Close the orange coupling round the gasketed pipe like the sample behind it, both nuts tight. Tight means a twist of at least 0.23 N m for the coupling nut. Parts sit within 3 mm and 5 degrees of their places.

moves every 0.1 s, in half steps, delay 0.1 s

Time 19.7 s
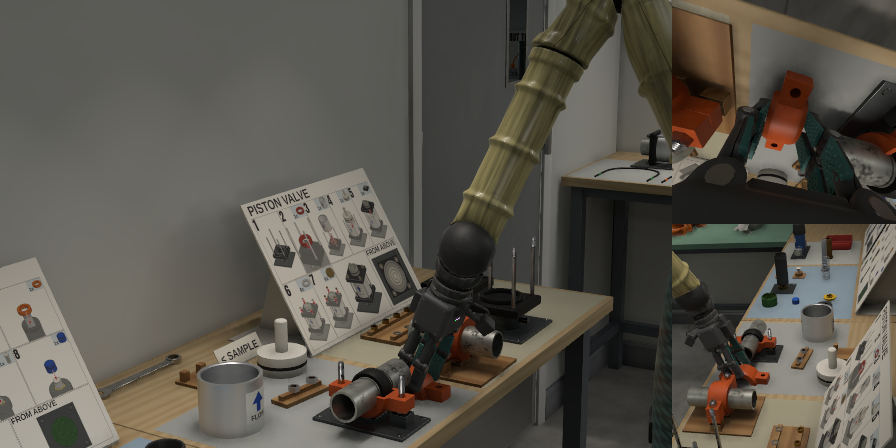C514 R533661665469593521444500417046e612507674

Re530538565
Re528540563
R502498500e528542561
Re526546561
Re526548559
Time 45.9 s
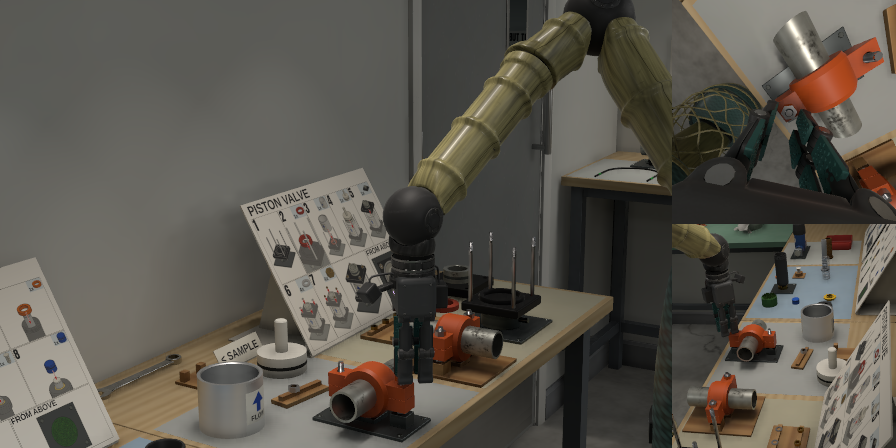C514 R528647631500600501478499598027e607524694

R494500513500396500500e500554550
R491500507500416500500
R493500505500442500473
R496500502500468500500
hold
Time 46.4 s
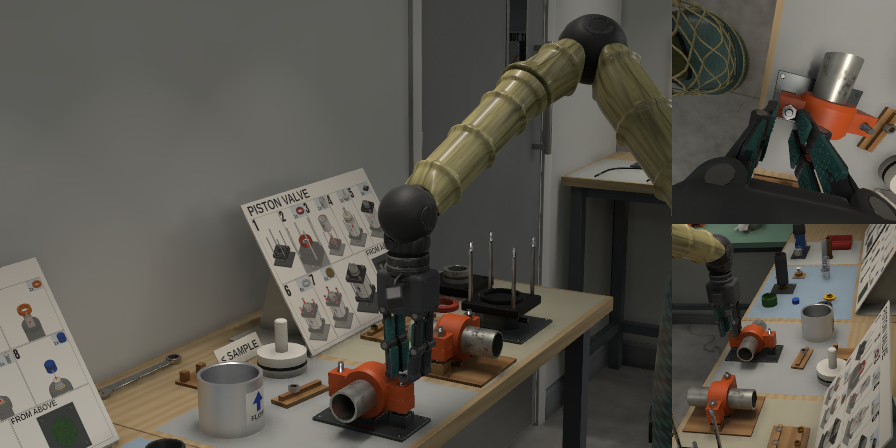C514 R527647634500600500417500555018e607537706

hold
R501500496500506500500
R505500493500540500500
R511500489500582500500
R510500485500602498500
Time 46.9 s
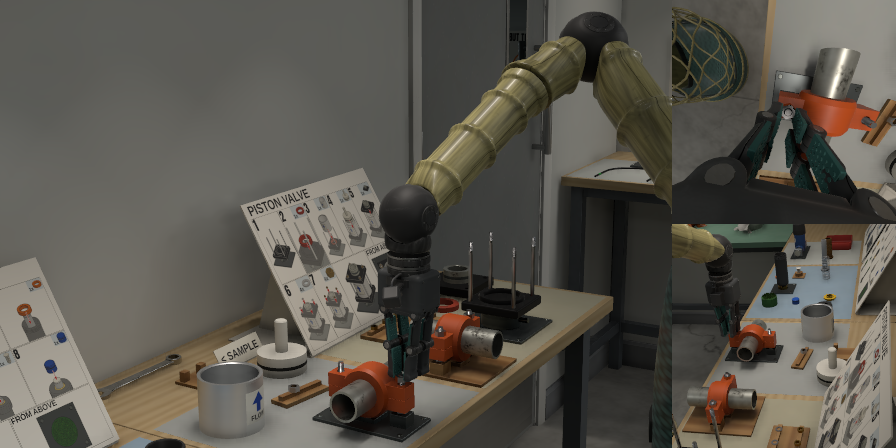C514 R527647634500600500429499570016e608536706

R508500483500606498500
R504500481498606498500e494440436
R500500480498608498500e493438428
R498500480500610500500e488440423
R494500481500610500500e486440417
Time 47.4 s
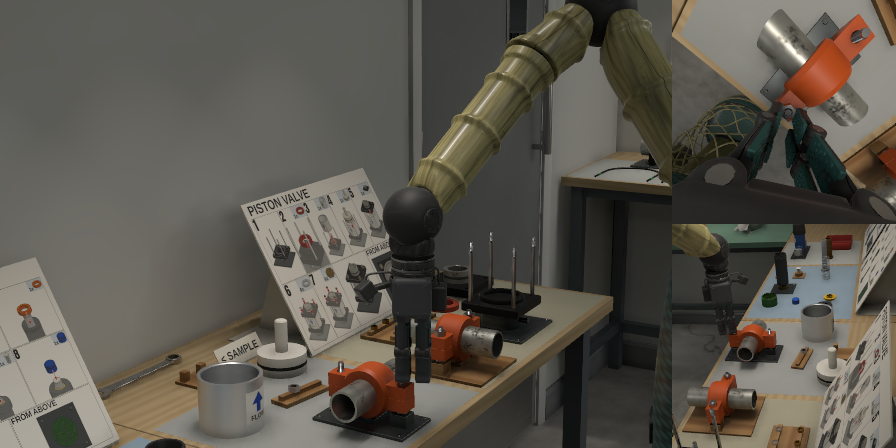C514 R528647630500600500523500597016e606520690

R490500483498610498500e485442409
R486500486498612500500e484444403
R484500488500612500500e484450401
R483500492500610500500e483456397
R483500496500610500500e483460395
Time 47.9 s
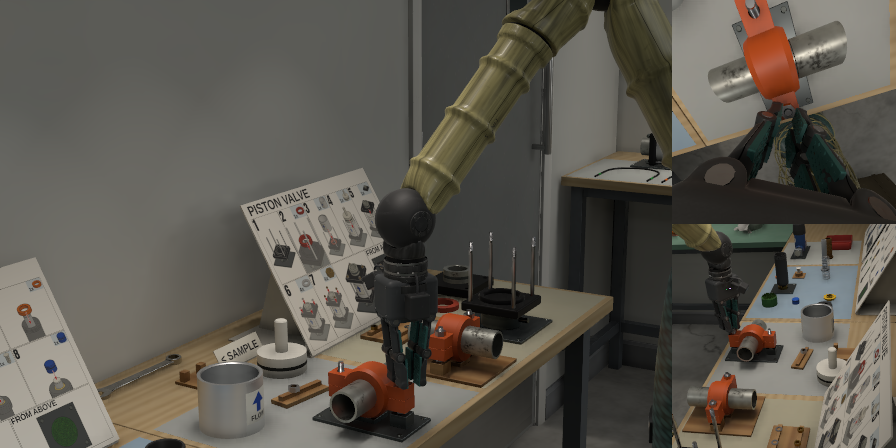C514 R525647627501600500596499528016e602505665

R484500498500610500500
R486500502500592500500e485480431
R490500501502566500511e491496479
R494500501500538500500e496502502
hold
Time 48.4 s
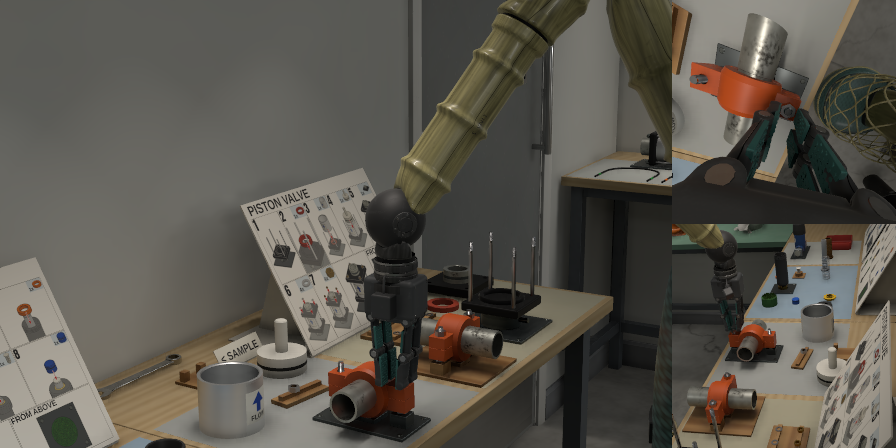C514 R522648627500600500586500448027e598499646

hold
hold
R504500498502466500500
R511500495502420500500
R516500496500396500500
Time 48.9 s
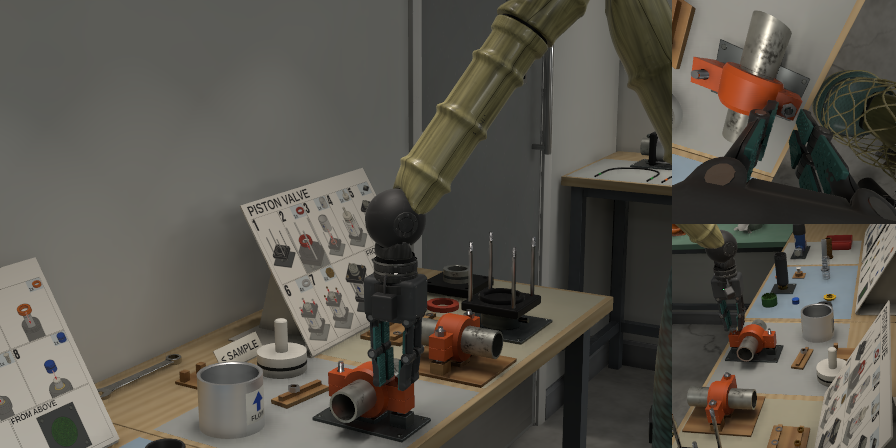C514 R522647626500600500593500463027e598499649

R516500500498390500500
R517500504500390500500
R515502506500392502500
R513500506500392502500
R511500511500390500500
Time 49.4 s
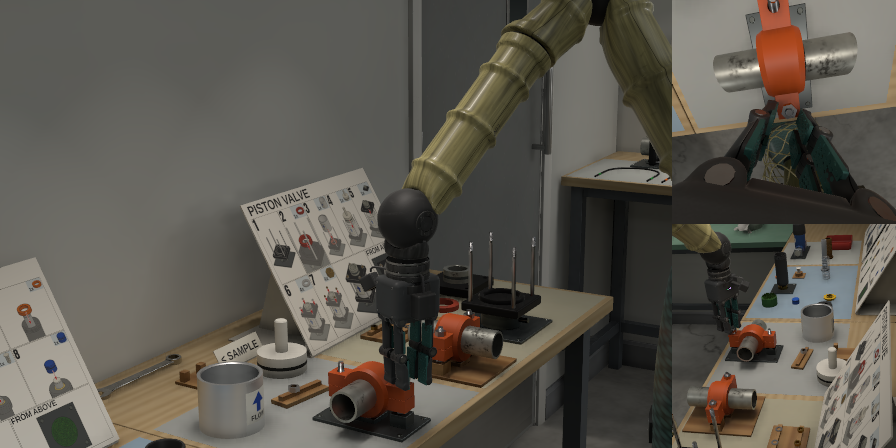C514 R527648627500600500578500562027e603511676

R510500513500390500500e512560579
R506502515500390500500
R504500514500392500500
R500500514500394500500
R496502515500396500500
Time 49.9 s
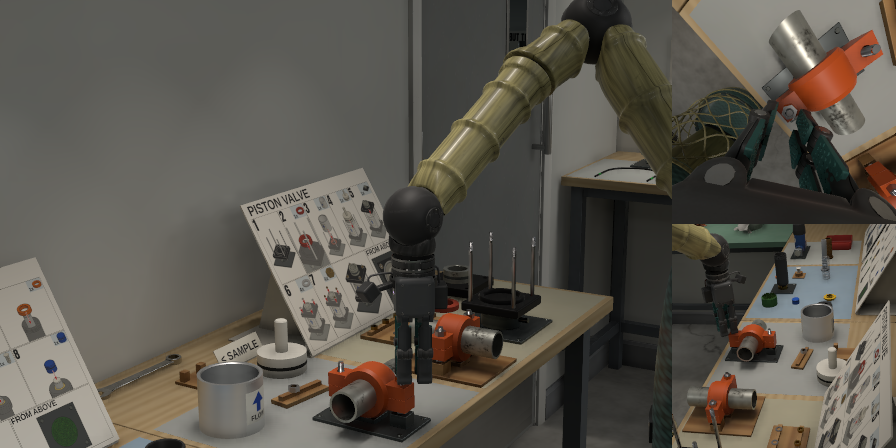C514 R528647631500600500486500599027e607528698

R494502513502396500500
R493500509500408502500
R493498507500430500500
R497500504500458500473
R498500500500482500500
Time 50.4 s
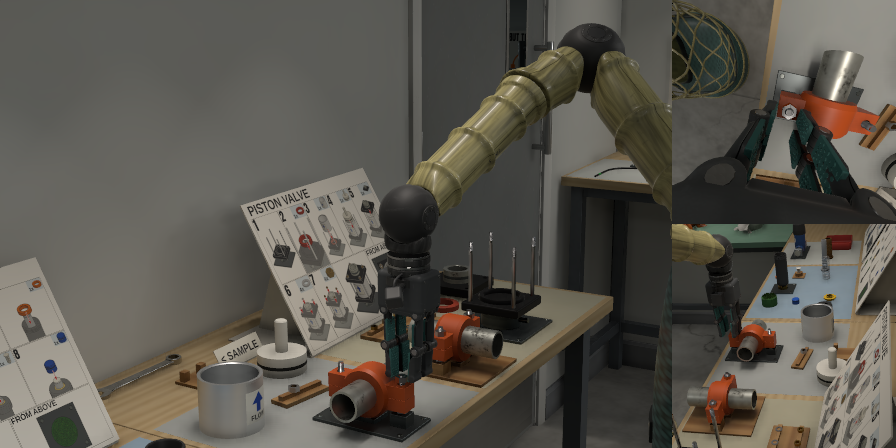C514 R527647634500600500418500557027e607541709

R500500498
hold
R503500494500524500500
R509500489500568500500
R510500485500596500500
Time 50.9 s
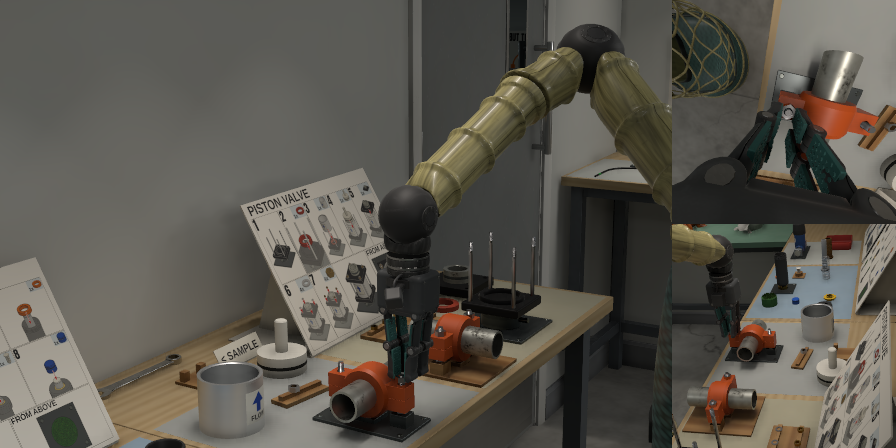C514 R527648634500600500424500565016e607541709

R508498483500604498500
R506498481500606498500
R501498480498608498500e495440440
R498500480498608500500
R496500480500610500500
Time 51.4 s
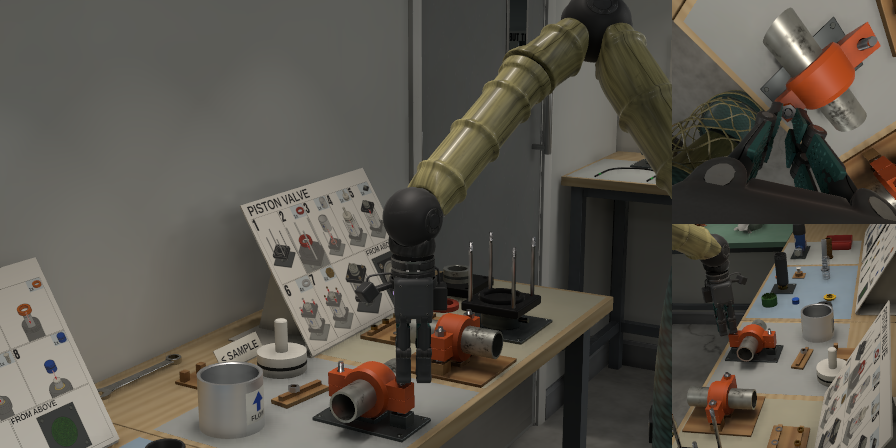C514 R529648630500600500513500599016e606527697

R492500483500610500500
R488498485498612500500
R486498488498612500500
R485500490500610500500
R483500494500610500500e483446395
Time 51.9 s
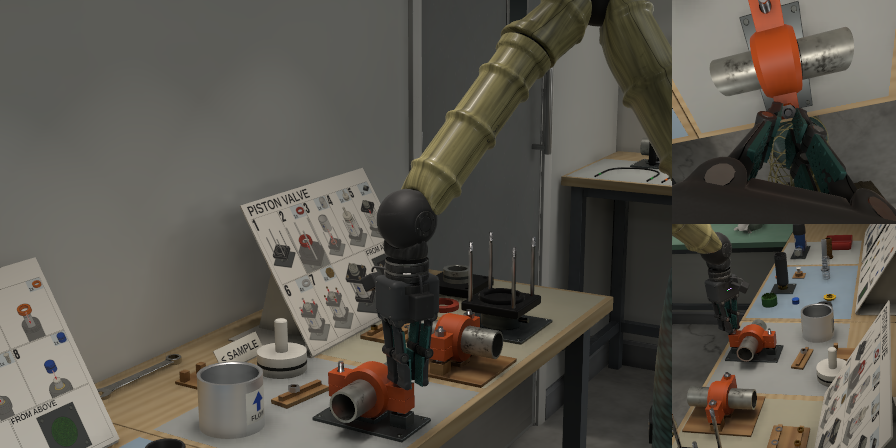C514 R526648627500600500592500539016e603511676

R482500498500612500500
R484498500500604500500e485466411
R488498501502578500500e491486457
R492498501502552500511e495500495
R496498500500526500500
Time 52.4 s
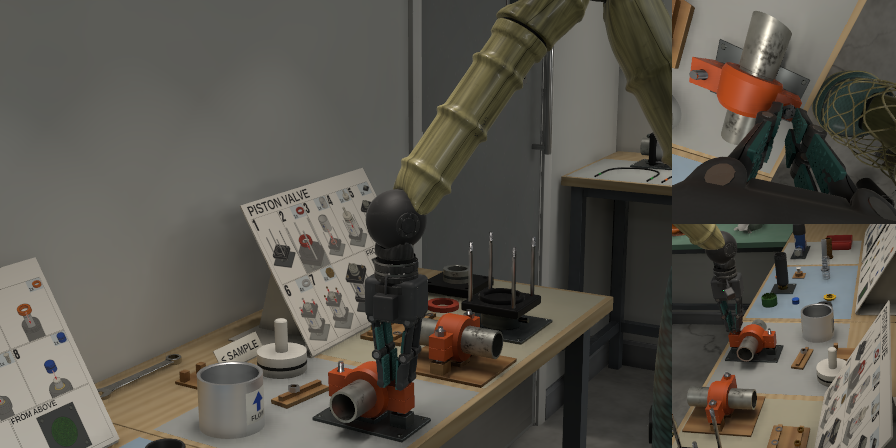C514 R522648627500600500588500452016e599501655

hold
hold
hold
hold
R508500497500452500500
R513500494500406500500
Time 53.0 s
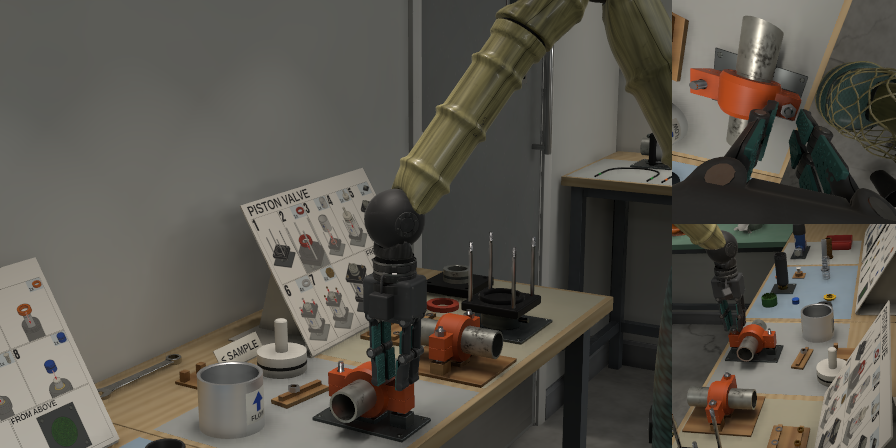C514 R522648627500600500584500446027e599502655

R516502498500392500500
R516502500500390500500
R516500502500390502500
R515500506500390502500
R513500510500392500500
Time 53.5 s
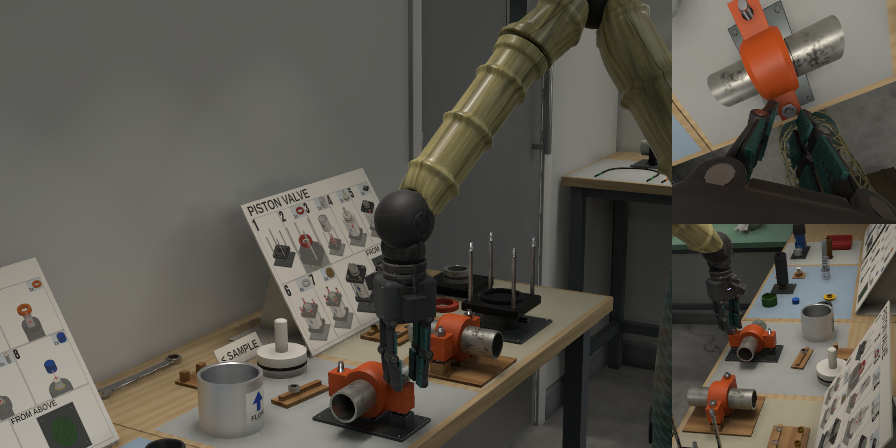C514 R526648626500600500591500541027e603514680

R509500511500392500500
R508500513500392500500
R506500515500394500500
R504502516500396500500
R500502514500396500500
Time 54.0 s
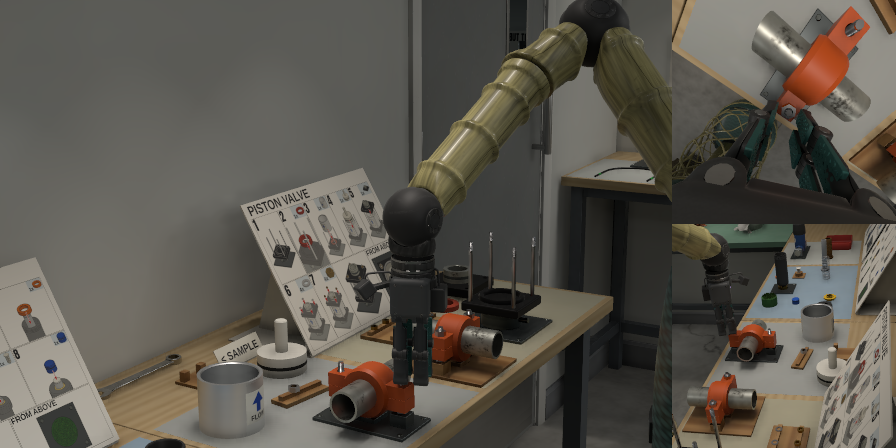C514 R528647630500600500512500599027e606531700

R496500513500396500500
R494500513500398500500
R493500509500414502500
R493500505500436502473
R494500503502460500500
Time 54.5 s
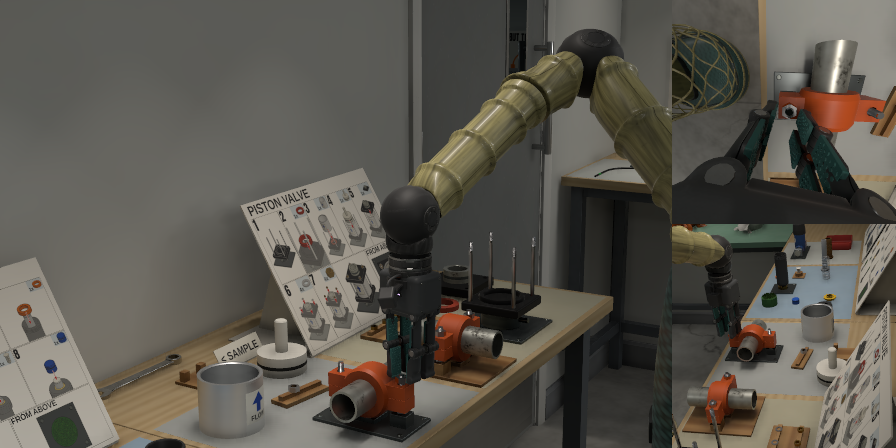C514 R527648634500600500427500568027e608544711

R498500500
hold
R502500498500500500500
R505500495500526500500
R509500491500568500500
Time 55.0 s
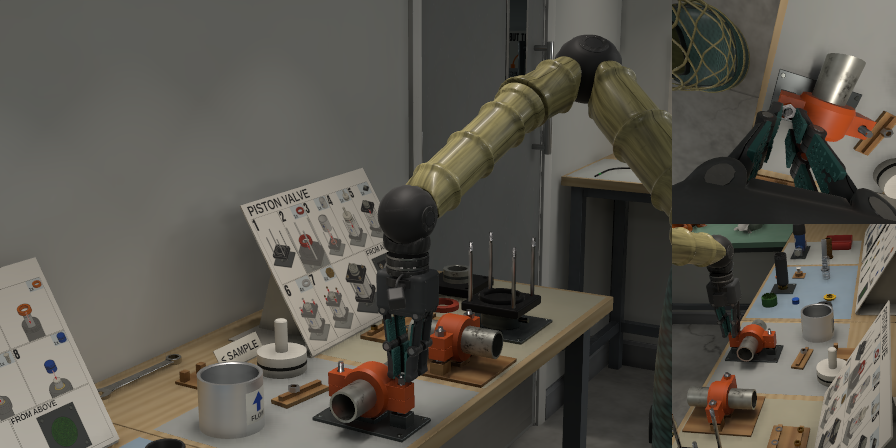C514 R527648634500600500416500554016e607546712

R510500487500594498500
R508500483500604498500
R506500481500606498500
R502500482498608498500
R498500482498608500500
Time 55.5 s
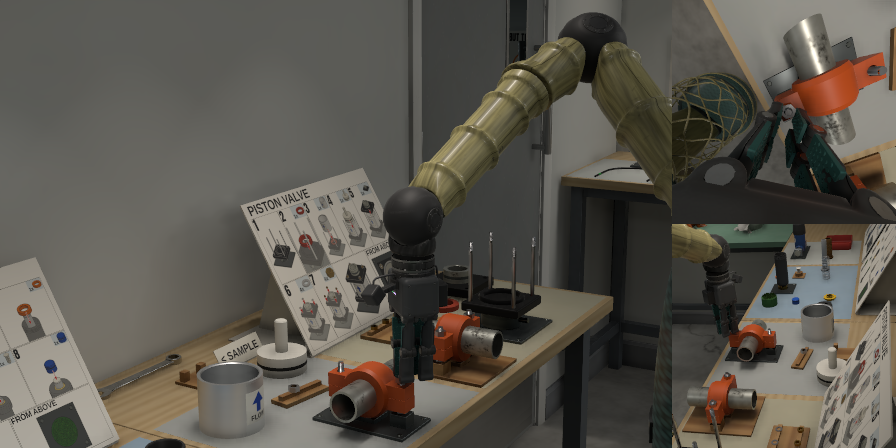C514 R529648631500600501482499598016e607535704

R494500483500608500500e490438437
R492500483500610500500e487438429
R488500485498610500500e489440425
R487500490498610500500
R485500492500610500500
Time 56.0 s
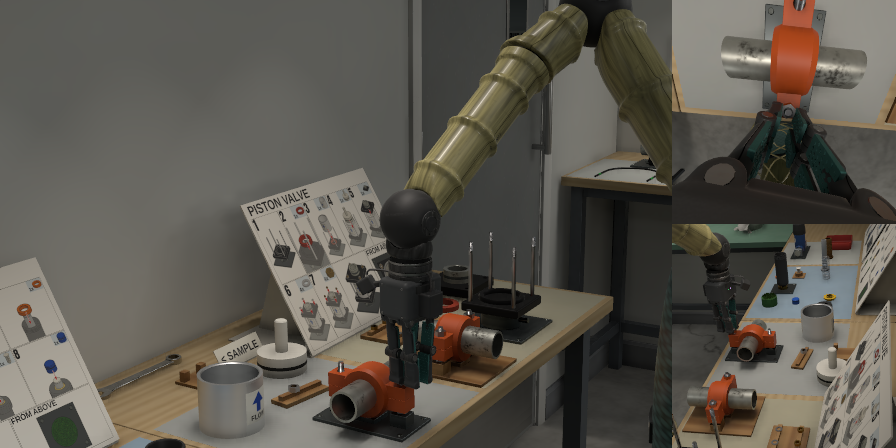C514 R527648627500600500576500565016e604519687

R483500496500610500500
R484500500500610500500
R484500502500602500500
R488500503502578500500
R492500503502552500510
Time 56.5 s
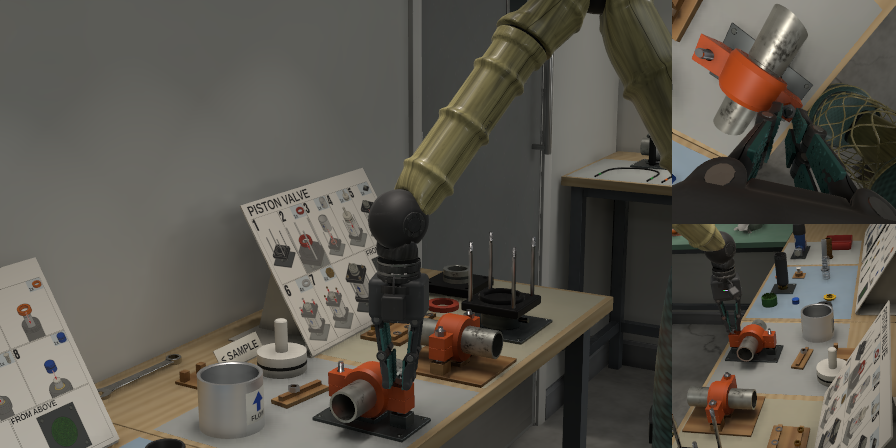C514 R523648627500600499595500468016e600505664

R496500502500524500500
R500500502500506500500
hold
R502500498502486500500
R507498493502444500500
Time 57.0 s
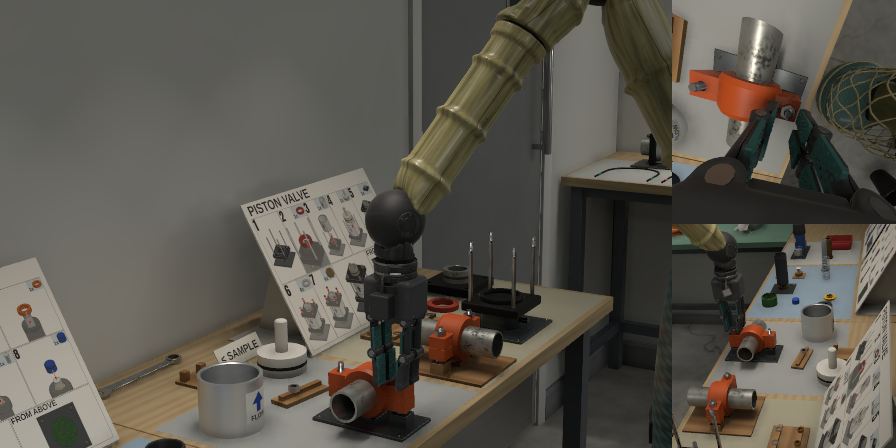C514 R522648627500600499584500446026e599503658

R513500494500406500500
R516502500500392500500
R516500502500390500500
R516500502500390500500e515552585
R515500506500390502500
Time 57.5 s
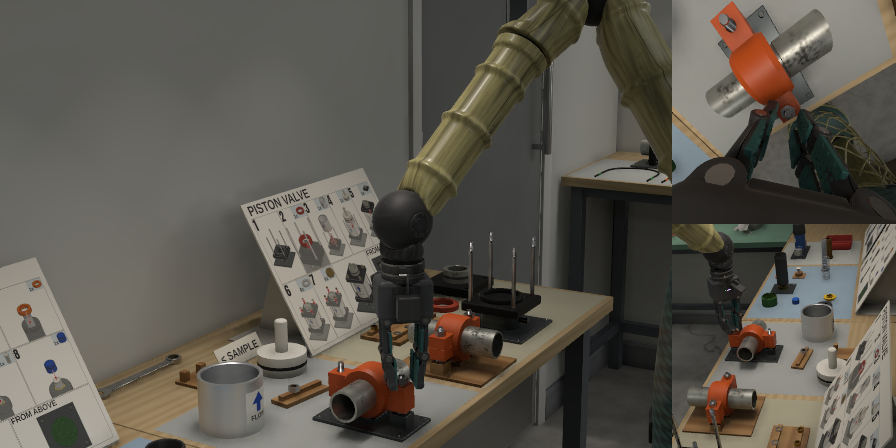C514 R525648627501600500597499524026e602513677

R513500508500390500500
R509500511500390500500
R506502513500392500500
R506500513500396500500
R502500514500396500500
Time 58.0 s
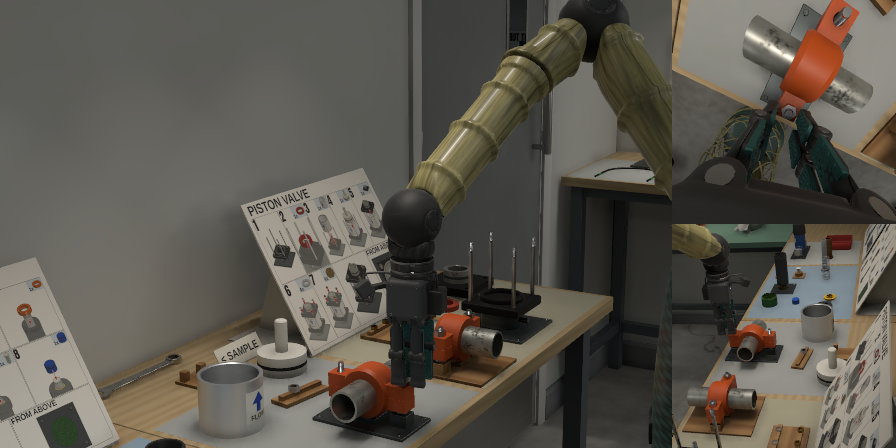C514 R528648629500600500527500596026e606529698

R498500514500396500500
R496502515500398500500
R494500513500400500500
R493500507500418500500
R493500505500440502474
